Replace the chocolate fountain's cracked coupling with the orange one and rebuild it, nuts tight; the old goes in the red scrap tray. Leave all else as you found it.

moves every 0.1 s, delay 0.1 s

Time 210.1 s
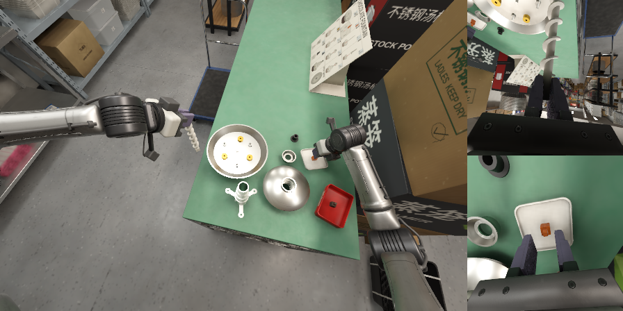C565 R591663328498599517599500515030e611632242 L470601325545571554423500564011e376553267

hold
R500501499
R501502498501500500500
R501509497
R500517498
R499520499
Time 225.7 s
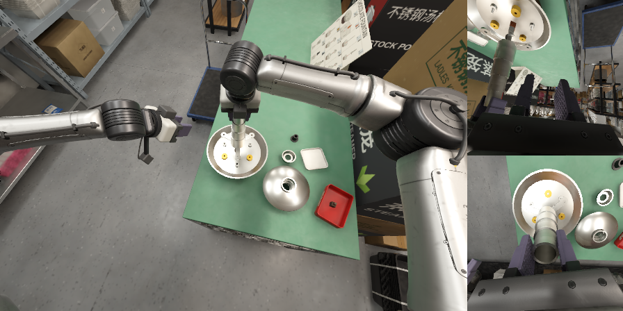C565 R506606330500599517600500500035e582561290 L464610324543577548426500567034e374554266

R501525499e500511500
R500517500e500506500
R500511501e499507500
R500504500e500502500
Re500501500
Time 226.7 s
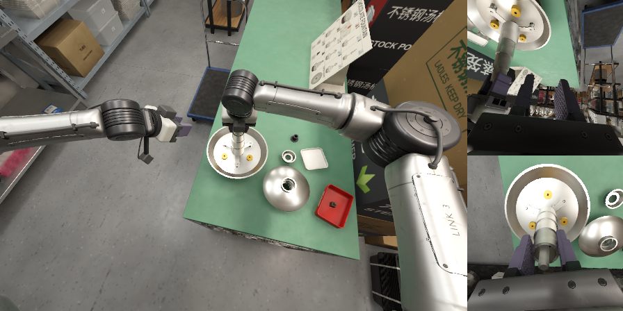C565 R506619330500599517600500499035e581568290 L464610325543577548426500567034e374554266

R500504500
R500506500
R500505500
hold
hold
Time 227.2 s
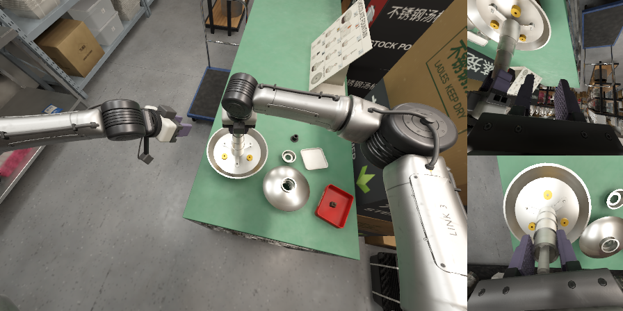C565 R506621330500599517600500499035e581569290 L464610325543577548426500567034e374554266

hold
R500502500500500500517
hold
hold
hold
hold
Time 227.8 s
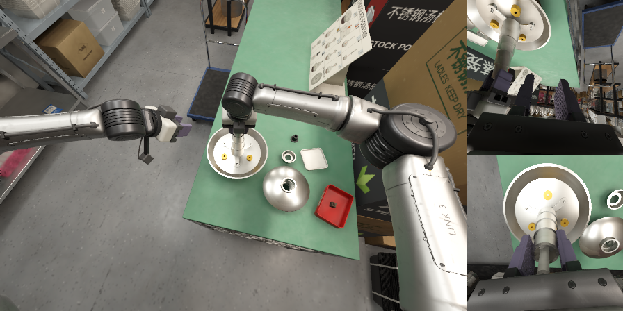C565 R506621330500599517600500499035e581569290 L464610325543577548426500567034e374554266

hold
R501497500
R501488500
R501478500
R503469502500496500500
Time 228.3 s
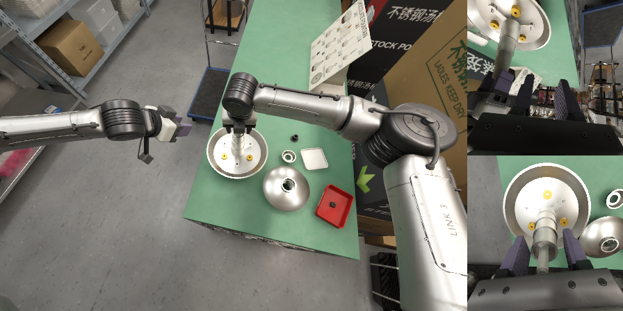C565 R506619330500599517600500499052e582568290 L464610324543577548426500567034e374554266

R509468506500490500500e507479498
R521476512500478500500
R533488518500467500500 L501501499
R537497520500461500500 L506505490497496502500
R536504519500460500500 L512512478494491505500
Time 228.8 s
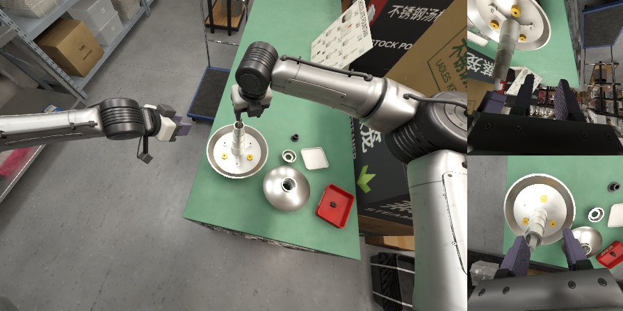C565 R514606334495599516596500529052e589561288 L464609324543577548426500567034e374554266

R531511515500460500500 L520519466490484507500
R528519512501459500500e516512493 L528526460487478508500e539502535
R524527509501459501500e511515495 L540531466485473507500e559506546
R522534507501459501500e509519495 L549534477485469505500e573514548
R520538506501459501500 L554536487485465504500e581522543
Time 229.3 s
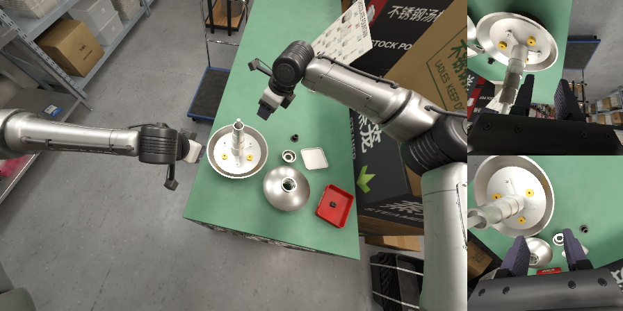C565 R530614342484598509551500586052e599568284 L477621309520589542408502540034e390556280

R518538504501460500500 L554535494486464503500
R514532503500466500500 L551530503489462501500
R510525502500474500500 L545527510492461500500
R506514501501485501500 L539522516494460499500e550526506
R503505501501495500500 L534519521496460498500e544522502
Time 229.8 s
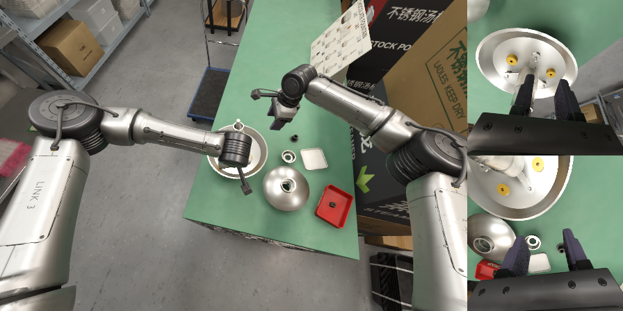C565 R539632345481598497489501599052e599578283 L504639308494597524404500473034e429571296

L532517524498459498500e541519499
R499499500 L529517524499461498500e539520497
L520519517499472499500e529518496
L510520510500485499500e515516496
L502514505e506508498
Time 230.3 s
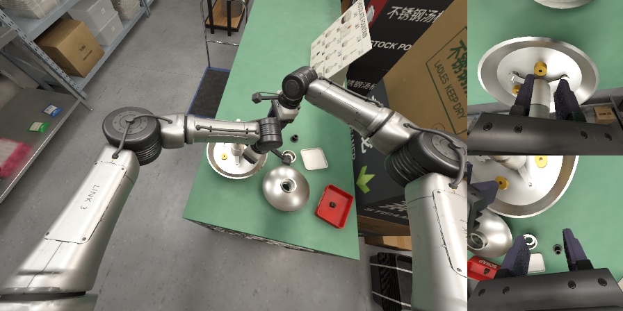C565 R540633345482598497484500599052e600579283 L520648318484598511442499419034e450582296

hold
hold
hold
L501510500
L501520500
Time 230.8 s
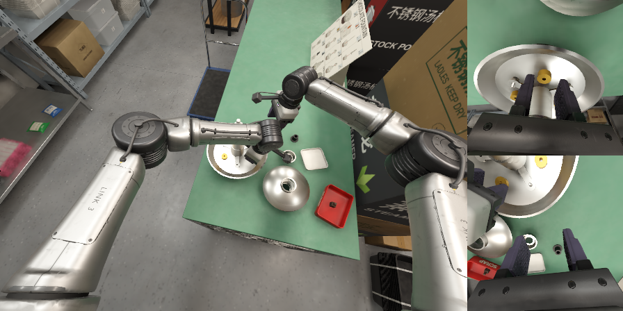C565 R539633345481598497484500599052e600579283 L521652320484598510445500416034e452584295

L501522499
L501516500
L500509501
hold
hold
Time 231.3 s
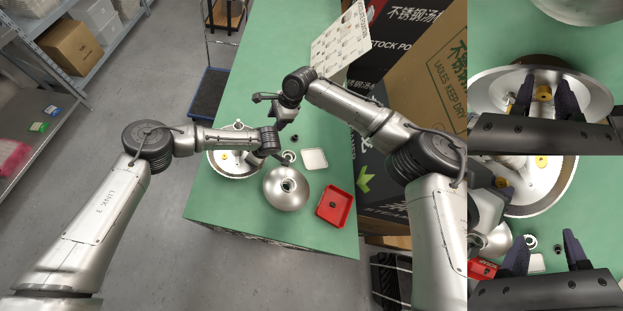C565 R539633345481598497484500599052e600579283 L521661320484598511445500416034e454589294

hold
L500500500500499500467
hold
L500500500500500500500
hold
hold
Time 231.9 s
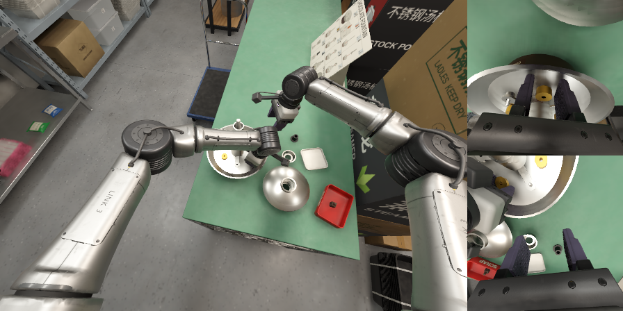C565 R539633345481598497484500599052e600579283 L521661320484598510446500416034e454589294

hold
hold
hold
L500499500
L499491499
L498483498500499500500
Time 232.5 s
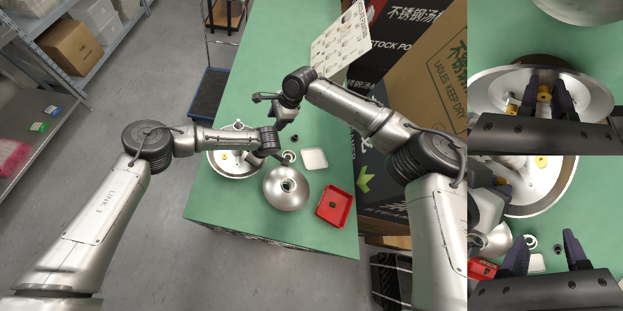C565 R539633345481598497484500599052e600579283 L521660320484598510446500416022e454589294

L493481492500498500500
L487484486500497500500e482488504
L481490485500497500500e478492503
L479495488499496500500e478495502
L479499491499496500500
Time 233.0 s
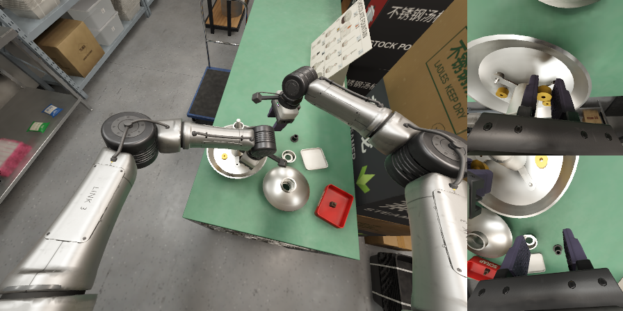C565 R539633345481598497484500599052e600579283 L515653314484598510449501414022e446584296

L481500495500497501500
L488500498500498501500
hold
L500500500
hold
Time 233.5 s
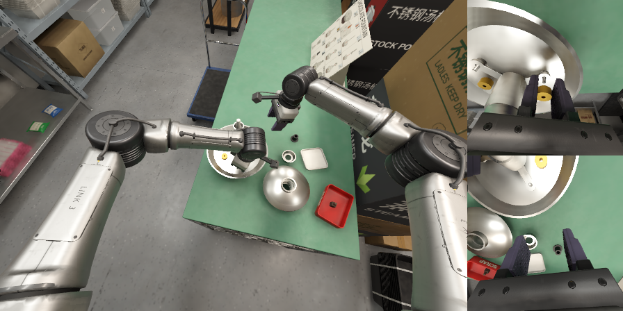C565 R539633345481598497484500599052e600579283 L508652312483598509453500412022e439583296

L500501500
L500505500
L500510500
L500511500
L500509500
L501505500
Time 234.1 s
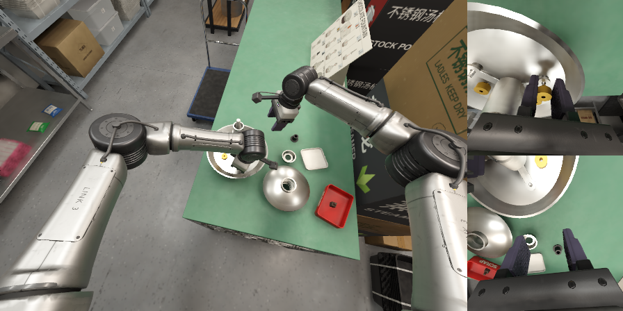C565 R539633345481598497484500599052e600579283 L508656312483598509453500412022e439586295

hold
hold
hold
L499502499500511500500
L499502498500524500500e495494501
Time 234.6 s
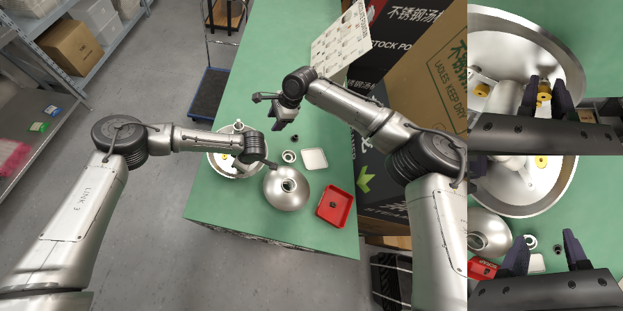C565 R539633345481598497484500599052e600579283 L508656312483598509452500412022e440586295

L497502497500538500500
L496502497499548500500e486490501
L495502498499556500500e484488501
L494502499500559500500e483485501
L494502500500560500500e482487500
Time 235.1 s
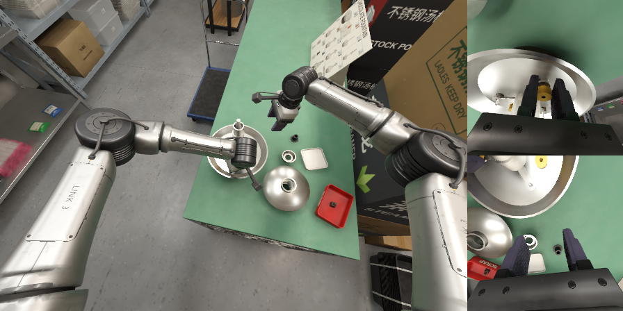C565 R539633345481598497484500599052e600579283 L507657311495598519403500475022e434582296

L494501501499559500500e484486500
L495501503500559500500
L495501503500557500500
L496501504500551500500
L497501503500542500500e497492500
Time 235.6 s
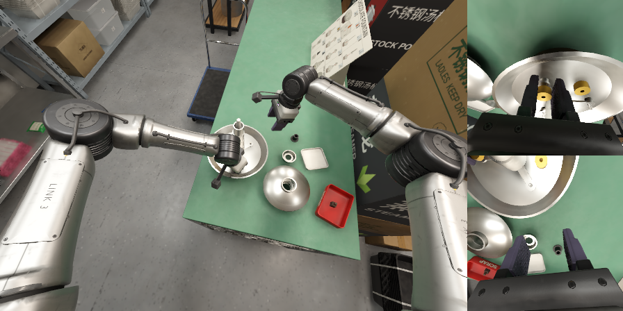C565 R539632345481598497484500599052e600579283 L504656311514598513430501571022e426575295

L498501502501525500500
L499501501501510500500
hold
L500501500
L500501500500500500511
hold
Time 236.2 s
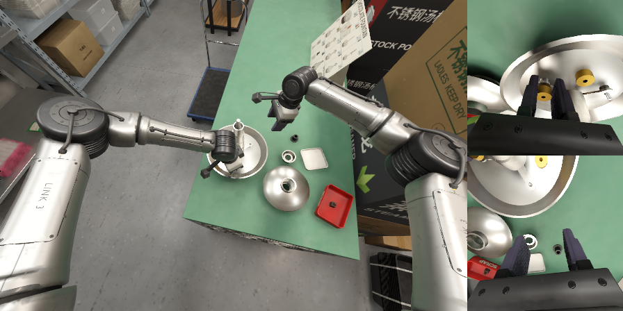C565 R539633345481598497484500599052e600579283 L503657312517598508455500589022e424573295

hold
L500501500
L500500500500498500500
L501500499500489500500
L502499498500477500500
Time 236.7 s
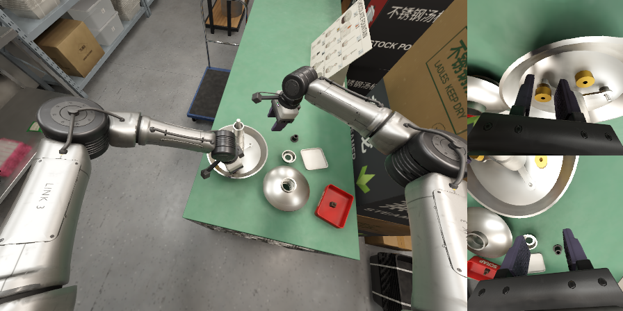C565 R539633345481598497484500599052e600579283 L503657312517598509453500588033e424573295

L503499497500463500500
L503500497500452501500e509507501
L505501497500445500500
L506500498500442500500e516511501
L506500499500441500500e519511501
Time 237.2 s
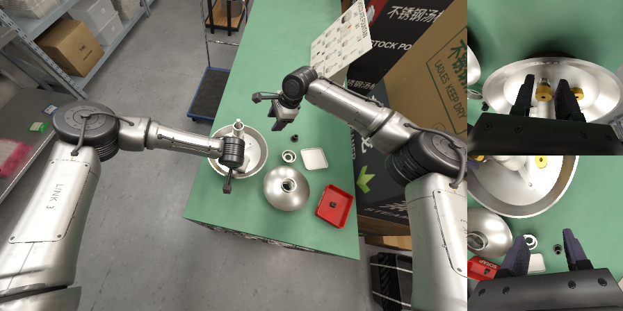C565 R539633345481598497484500599052e600579283 L505657311506598518404500528033e428576296

L506500501500441500500e518513500
L505500502500442500500e516515499
L504500502500443500500e516513499
L504500503500449500500e514511499
L503500503500458500500e510508499
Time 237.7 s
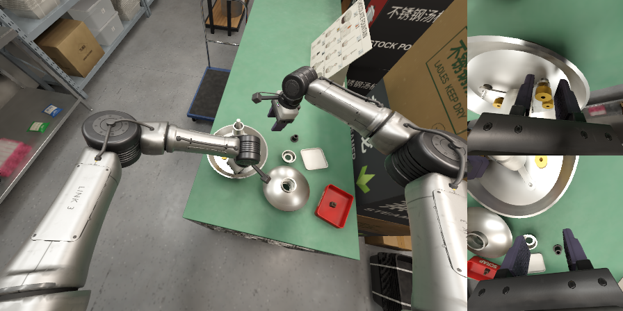C565 R539633345481598497484500599052e600579283 L508657312487598513428500430033e437583296

L502500502500475500500
hold
hold
hold
L500500500500500500467
hold
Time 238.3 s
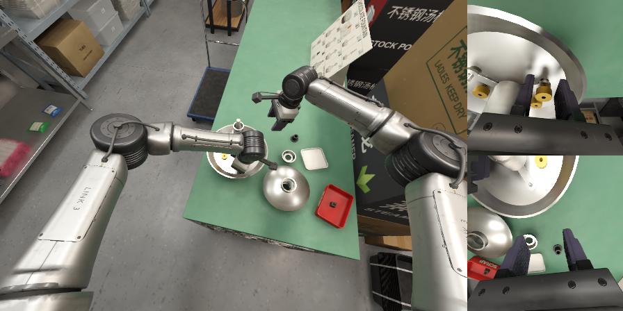C565 R539633345481598497484500599052e600579283 L508657312483598509452500412033e440585295

hold
hold
hold
hold
L499500500501506500500
L499500499501516500500
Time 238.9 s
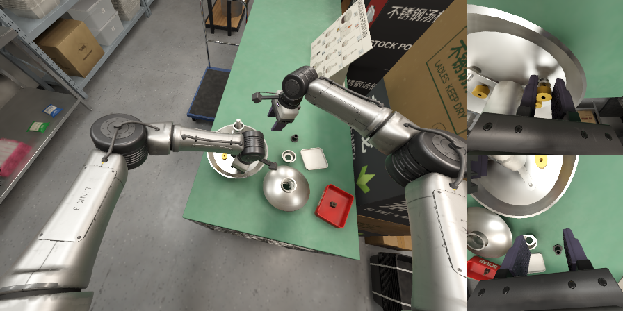C565 R539633345481598497484500599052e600579283 L508657312483598509453500412023e440586295

L498500498500530500500
L496500498500543500500
L495500498500552500500e485488501
L494500499500557500500e483485501
L494500500500559500500e483484501
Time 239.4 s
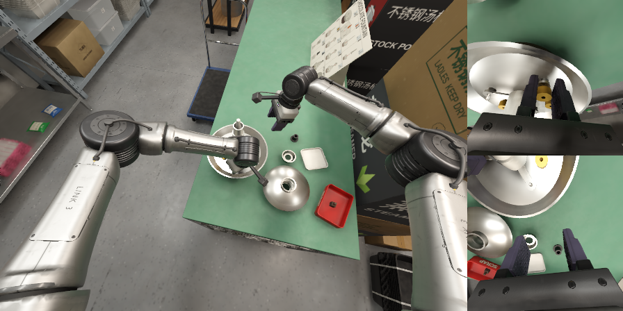C565 R539633345481598497484500599052e600579283 L507657311492598517411500455023e435582296

L494500501500559500500e482486500
L494500502500558500500e483487499
L495500503500557501500e486488499
L495500503500554501500e491488500
L496500504501548500500e494491500
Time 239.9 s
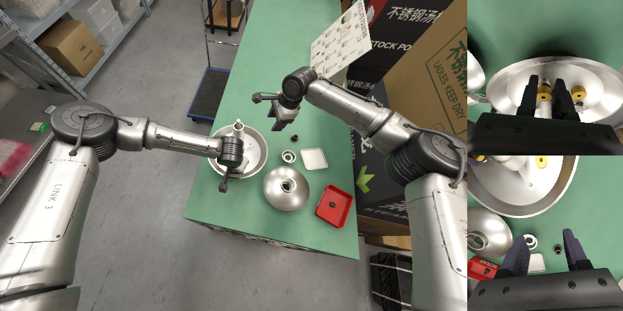C565 R539633345481598497484500599052e600579283 L504657311511598515418500557023e426576295

L498500503501534500500
L499500501500516500500
hold
hold
hold
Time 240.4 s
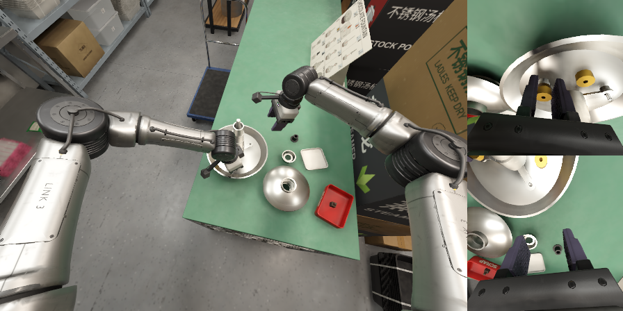C565 R539633345481598497484500599052e600579283 L503657312517598508455500589023e424573295

hold
hold
L499500499
hold
hold
L499500499500500500510
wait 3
L499500500
hold
L501500500500494500500
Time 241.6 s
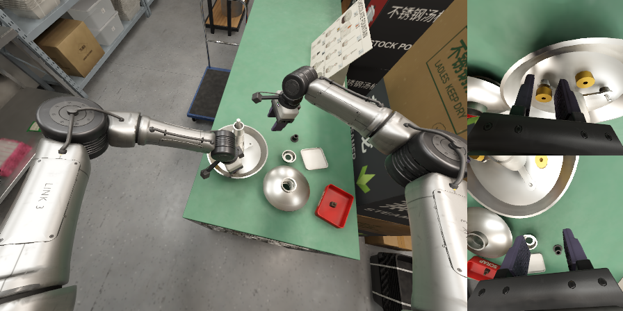C565 R539633345481598497484500599052e600579283 L503657312517598508455500589033e424573295

L501500499500484500500
L502500497500471500500
L503500497500457501500e508505501
L505500497500448500500
L506500498500443500500e514511501
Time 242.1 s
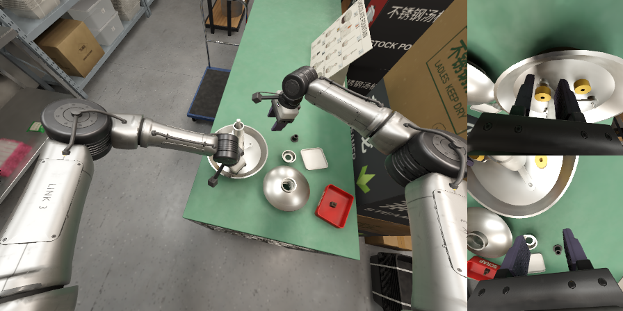C565 R539633345481598497484500599052e600579283 L504657311512598514423500564033e426575295

L505501498500441500500e517512501
L506500500500440500500e519512501
L506500501500441500500e519513500
L505500502500442500500e517514499
L504500503500447500500e513514498
